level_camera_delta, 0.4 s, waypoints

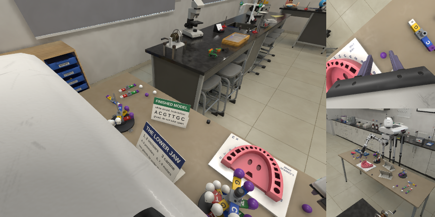R 543 554 138, 43 89 17, 35 2 -94, 47. Base. Head 44 43. Camera 659, 0 68 73, 100 0 0

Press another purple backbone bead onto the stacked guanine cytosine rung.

R577510425500507498500 B500500500
